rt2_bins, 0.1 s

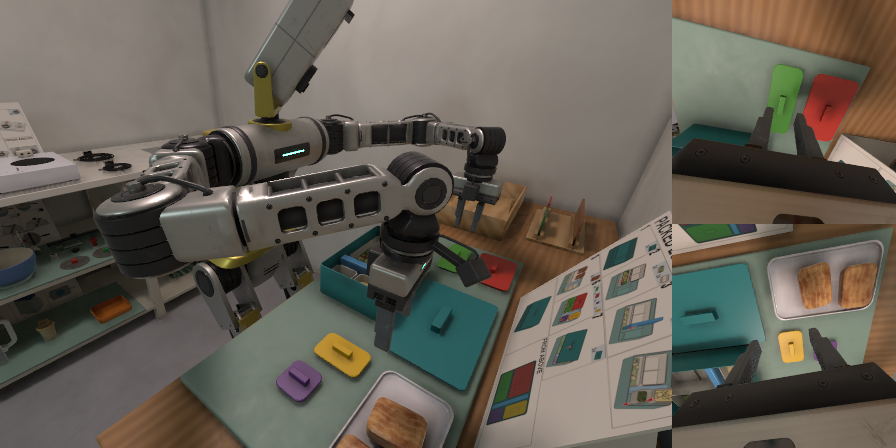R 491 -206 132, -1 1 -100, 6 -100 -1, 68. L 474 249 114, 0 1 -100, 100 -3 0, 30. Base. Camera 607 -533 449, -51 74 -44, 81 58 4

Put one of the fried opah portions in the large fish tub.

0 139 113 123 128 128 130 98 128 128 128 128 128 128 186 128 128 128
